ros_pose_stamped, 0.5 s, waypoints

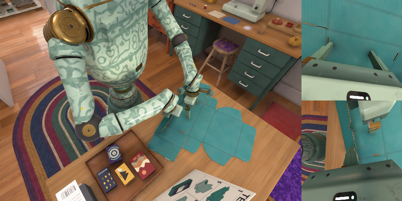R 382 -77 71, -1 41 -91, 100 0 -1, 0. L 461 37 16, 20 0 -98, 0 -100 0, 110. Base. Camera 523 -515 746, -31 53 -79, 86 51 0
right_pose: {position: {x: 0.3815, y: -0.0771, z: 0.0713}, orientation: {x: -0.691, y: -0.691, z: -0.146, w: 0.153}}
right_gripper: {position: 0.0000}
left_pose: {position: {x: 0.4608, y: 0.0365, z: 0.0164}, orientation: {x: 0.995, y: -0.001, z: 0.100, w: 0.000}}
left_gripper: {position: 0.1098}
base: {forward: 0.0000, left: 0.0000, turn_left: 0.000}

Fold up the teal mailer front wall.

right_pose: {position: {x: 0.3891, y: -0.0855, z: 0.0945}, orientation: {x: -0.693, y: -0.690, z: -0.147, w: 0.147}}
right_gripper: {position: 0.0001}
left_pose: {position: {x: 0.4599, y: 0.0373, z: 0.0077}, orientation: {x: 0.995, y: -0.002, z: 0.097, w: 0.000}}
left_gripper: {position: 0.1100}
base: {forward: 0.0001, left: 0.0000, turn_left: 0.000}
